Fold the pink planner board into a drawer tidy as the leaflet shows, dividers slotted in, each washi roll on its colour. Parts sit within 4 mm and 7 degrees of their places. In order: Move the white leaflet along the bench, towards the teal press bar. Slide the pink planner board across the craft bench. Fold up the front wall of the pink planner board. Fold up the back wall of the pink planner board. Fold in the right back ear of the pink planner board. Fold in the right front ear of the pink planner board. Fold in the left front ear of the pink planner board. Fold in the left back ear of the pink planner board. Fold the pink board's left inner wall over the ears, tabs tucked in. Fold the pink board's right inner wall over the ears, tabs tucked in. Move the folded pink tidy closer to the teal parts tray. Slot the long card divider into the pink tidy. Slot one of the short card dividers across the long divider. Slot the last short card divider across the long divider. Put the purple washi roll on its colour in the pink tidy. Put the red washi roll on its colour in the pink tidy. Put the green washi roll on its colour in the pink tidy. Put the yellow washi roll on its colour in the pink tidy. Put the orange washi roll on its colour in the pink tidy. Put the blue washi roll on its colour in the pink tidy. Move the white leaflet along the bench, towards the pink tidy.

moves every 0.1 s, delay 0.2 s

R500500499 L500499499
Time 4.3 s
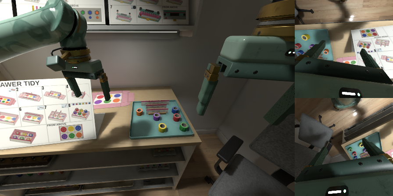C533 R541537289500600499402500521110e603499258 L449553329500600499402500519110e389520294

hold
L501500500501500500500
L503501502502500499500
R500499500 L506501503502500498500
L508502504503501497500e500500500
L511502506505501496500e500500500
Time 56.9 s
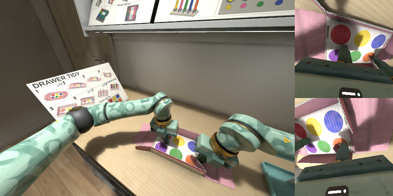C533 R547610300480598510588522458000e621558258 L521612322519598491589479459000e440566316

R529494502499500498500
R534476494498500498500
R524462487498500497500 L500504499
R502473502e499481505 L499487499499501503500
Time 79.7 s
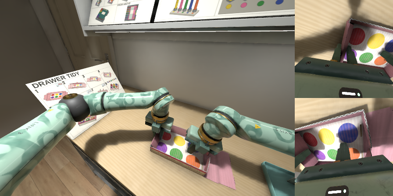C533 R545612311481598510588521458000e615558266 L511608327500600501590501457018e439554318

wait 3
L499500500501503503506
L498499501503506505513
L498497501504510507500
L498497502505513508507
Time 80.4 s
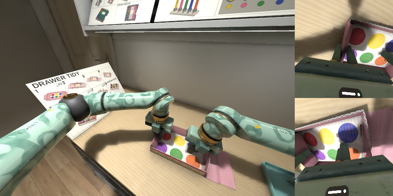C533 R545612311481598510588521458000e615558266 L511608327498600501590502456020e440554318

L499496502505514508500
L499496501505514507507
L499495501506514507500
L499495501507515507507
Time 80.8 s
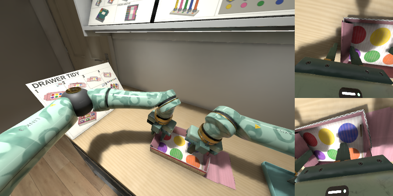C533 R545612311481598510588521458000e615558266 L510607328488599509579515441039e444548318

L499496501506516506500
L500496501506516505507
L501495502506516504500
L501496502506516504506
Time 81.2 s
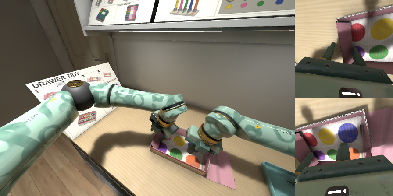C533 R545612311481598510588521458000e615558266 L509605328482596521562528427053e447542317

L501496501506516504500
L501495500506516503507e499494499
L502495500505516502500
L502496500505516502507
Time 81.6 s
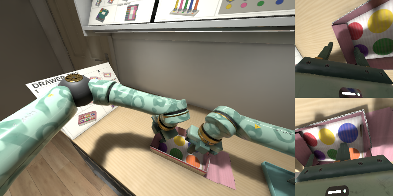C533 R545612311481598510588521458000e615558266 L510603329483593533544537418066e448537317

L502496500505517502500
L502496499504518501500
L503498498503517500500
L503499497502517500500
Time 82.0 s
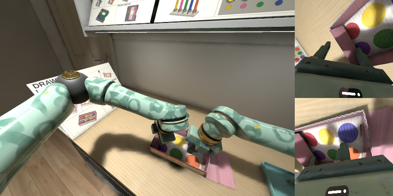C533 R545612312481598510588521458000e615558266 L511601329491589545519546413081e447535317

L503500497502517500500
L503501497501518500500
L503503497498517501500
L502504497496515501500
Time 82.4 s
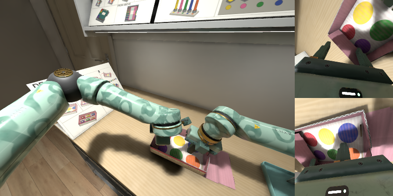C533 R545612312481598510588521458000e615558266 L512601328503587549495549413081e442534317

L501503499497509500500
L500501499499504500500
L500500500
hold
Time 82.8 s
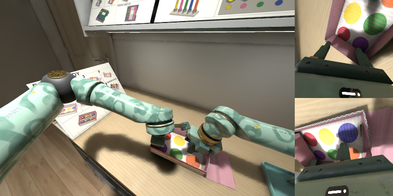C533 R545612312481598510588521458000e615558266 L513602326512589544478546414081e438535317

hold
hold
R500508500 L497503502498501501500
R500510500 L494506504497502501500
L494505505
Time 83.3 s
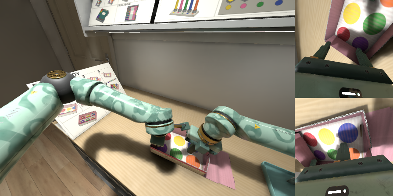C533 R545612312481598510588521458000e615558266 L513602326513589544476546414081e437535317

L495503504
L496501503
L498501502499500501496
L499503502495500502500
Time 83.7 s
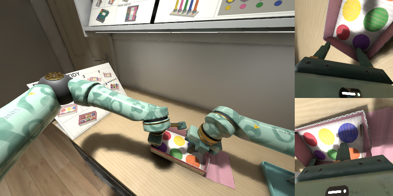C533 R545612312481598510588521458000e615559267 L512603328513590541474543414081e435537318

L499504502492500503497
L499505502491501504500
L499508502490501504500
R500510499 L499509502493500503500
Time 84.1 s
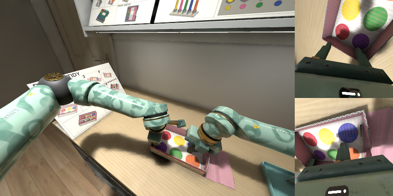C533 R545612312481598511588522458000e615559267 L511604328512593535474537411075e434537318

hold
L499509502496497502500
L500509502496495502500
L500509502496495502500
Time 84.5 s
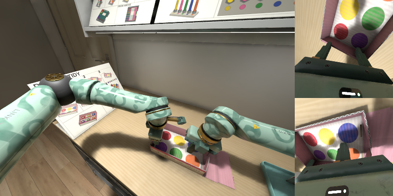C533 R545613312481598511588522458000e615559267 L511604328510595529473530409075e435538318

L500508502497497501503
L501502501503498499500
R500506499 L503493500508497498485
R501489499497504499500 L505481499501493500500
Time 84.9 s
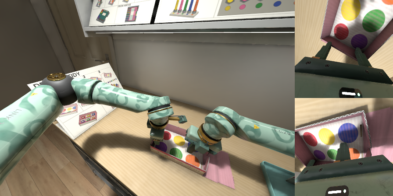C533 R545612312481598511588522458000e615559267 L512604328508596528477529407075e436537318

R503470497496508497500 L507475496491488501477
R513461493495514494500 L512486494488481497500
R525467487493520492500 L515500493489475492483
R537483482492523491500 L515510494489472490500
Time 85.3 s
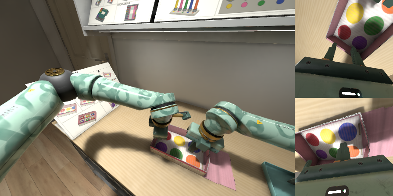C533 R545606311484598508586518452000e615555267 L513597326505595530488530405040e439533316

R545495478493524491500 L512513495488470490485
R548501476494524490500 L508515496488469491500
R547502477495523489513 L505515497488469492493e498530501
R544503479496522489500 L503516497487469493500
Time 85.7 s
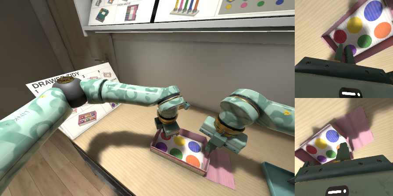C533 R558598305496600502570504429000e620547261 L519599324508598517524515404009e442541317

R540507480496520490500 L501517498486470495500
R530515485497513493487 L501517497486470496500
R518523491499506496500 L501516497487471497500
R508526496 L500515499490479498500
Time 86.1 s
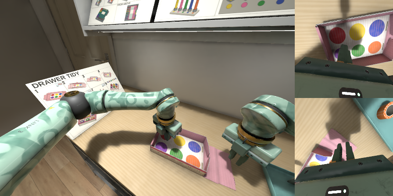C533 R579599295512599494539490409013e627545251 L521606323514599501570491430000e441553317

R502523498 L500514499494488499500
R500518499 L500508499498495499500
R500514500
hold
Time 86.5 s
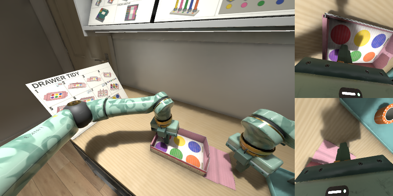C533 R584608293515599492534488407000e628549248 L522612322518598492588480456000e439561316

R500504500
hold
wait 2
R496504499500501500500 L500507499
R493503499500502500500 L500508499
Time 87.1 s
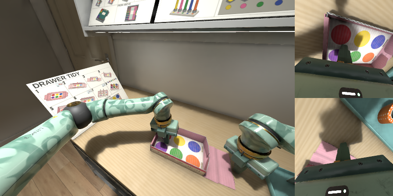C533 R584612293515599493534488407000e628551248 L522612323519598492589479459000e439561317

R492503499
R493503500
R495501501499500501500
R496499501
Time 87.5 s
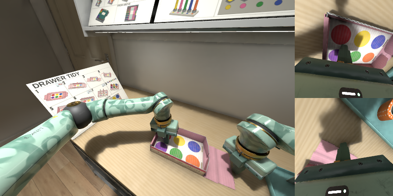C533 R583612293516598493532488406000e627551249 L521612323519598492589479459000e439561317

R496496501501500503500
R496492501503499505500
R495490502503499508500
R494490503504500510500
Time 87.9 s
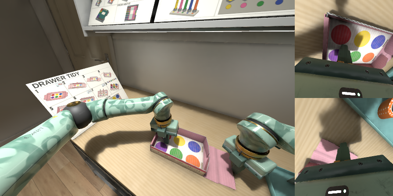C533 R582611293515599493531488406000e627551249 L521612322519598492589479459000e439561317

R493491504505500510500
R492491504505499510500
R491492505505499510500
R490493505505500510500
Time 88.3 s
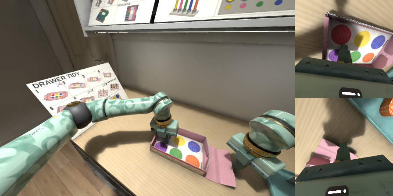C533 R580607294501600499532499405000e629551244 L521612323519598492589480459000e439561317

R490495506505500510500
R489497506505498509500
R490499505505493507500
R492500504506487506500
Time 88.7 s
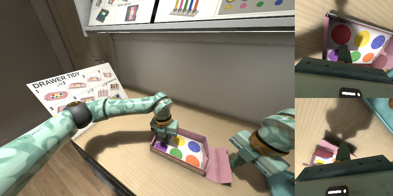C533 R576604296487599506532510406000e631552239 L522612323519598492589479459000e439561317

R493502503506484505500
R494504503507484505500
R496506503507484505500
R497507502507483504500
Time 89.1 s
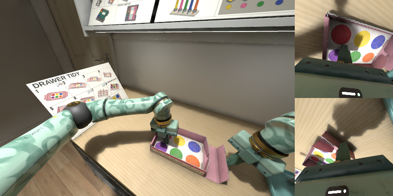C533 R573604297477597511548521415000e632553237 L522612323519598492589479459000e439561317

R498508501508483503500
R499508501508484503500e502498491
R499508501508485502500
R498508501508484501500
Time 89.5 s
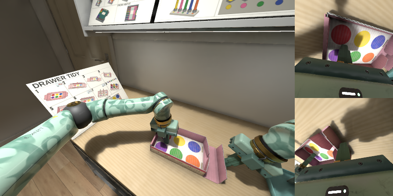C533 R572607297469594514566533433000e633555233 L522612323519598492589479459000e439561317

R498508501508484501500
R499507501507485500500
R499504501505490500500
hold
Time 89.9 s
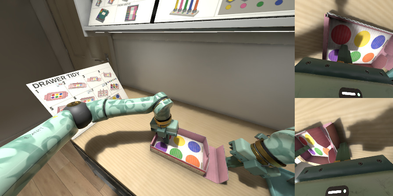C533 R572611298463591517579541455000e633555230 L522612323519598492589479459000e439561317

R499496501
R498492501
R497489502
R495489503
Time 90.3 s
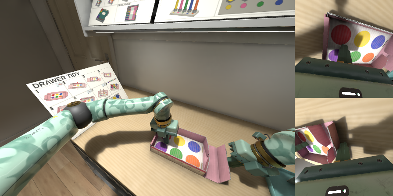C533 R571610298462591518582542461000e633555229 L522612323519598492589479459000e439561317

R494488504
R493489504500500500510
R493490504500500500508
R493492504500500500509
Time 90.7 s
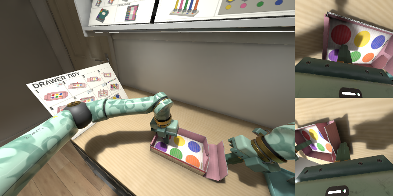C533 R569605299462591518582542460000e633554231 L522612323519598492589479459000e439561317

R494494504
R494496503500500500512
R494497503
R494498504500500500510
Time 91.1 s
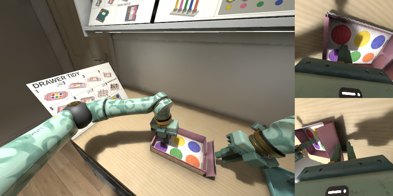C533 R567602300462591517582542460018e633553234 L522612323519598492589479459000e439561317

R493499504
R493499504500500501506
R494497504
R494494503500500500500
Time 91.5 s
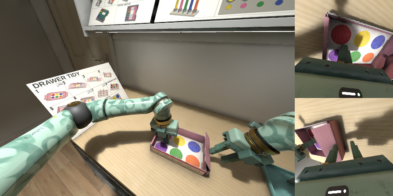C533 R564601301462591518582542460046e632554237 L522612323519598492589479459000e439561317

R494494503
R494496503
R494499504
R493503504
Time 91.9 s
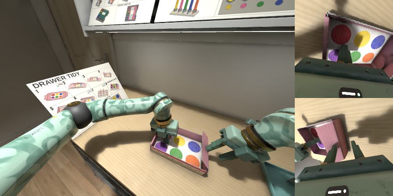C533 R561599303462591518582542460046e631554240 L522612323519598492589479459000e439561317

R493506504
R492507504500500500486
R492506504
R492505504
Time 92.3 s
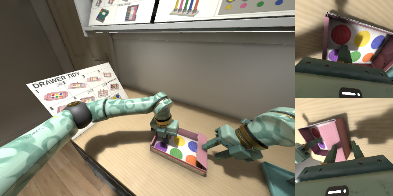C533 R559600304462591518582542460046e630554243 L522612323519598492589479459000e439561317

R495504503
hold
hold
hold
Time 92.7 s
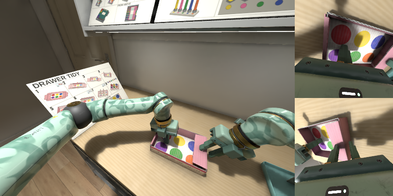C533 R556601306462591518582542460032e628556246 L522612323519598492589479459000e439561317

hold
R499504500498501497496 L500506499
R498506500497502493492 L500504499
R498506500496501491500
R499505499495500491496
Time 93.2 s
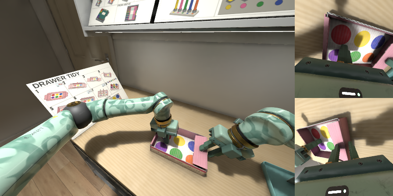C533 R555602306465592517583539459024e628556247 L522612323519598492589479459000e439561317

R501506499494500490500
R501506499494500488494
R501506499494500487495
R500506500494500488497
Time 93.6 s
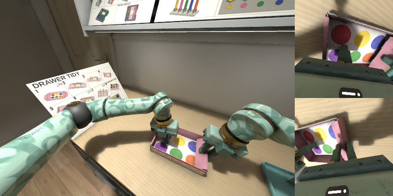C533 R555604305479597510587523456016e624554254 L522612323519598492589479459000e439561317

R501505500495500491500
R501503500496500493500
R501503500
hold
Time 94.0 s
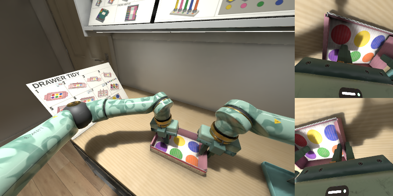C533 R556606305495600502589506455013e619550263 L522612323519598492589479459000e439561317

hold
R500506500499500499503
R499508500499500498506
R499508500499500498500
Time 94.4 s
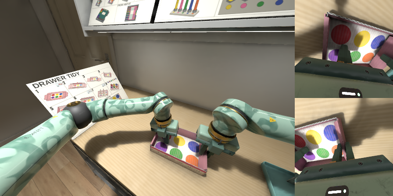C533 R556606305497600501589504455013e618549265 L522612323519598492589479459000e439561317

R500506500499500498506
R501503500498498496500
R502500499497494494507
R502498499497490493500
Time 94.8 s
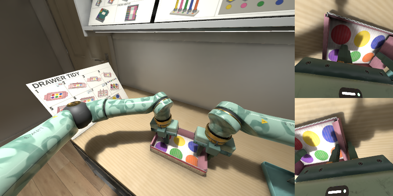C533 R555609305500600499590499456025e616550266 L522612322519598492589479459000e439561317

R502496499497488492507
R502496499497487491500
R502496500497486491506
R502496500498485491500
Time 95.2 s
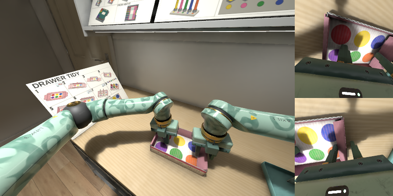C533 R556608305510599496594489468040e612546271 L522612322519598492589479459000e439561316

R501495500499484490507
R501495499499484491500
R501496500500484492507
R501496501500484493500
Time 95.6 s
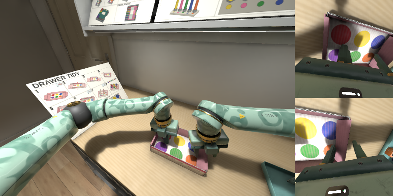C533 R557606305526596498596474493053e607539275 L522612322519598492589479459000e439561316

R501495502500484493507
R500495501501484493500
R499495501502484493506
R499496501501484494500
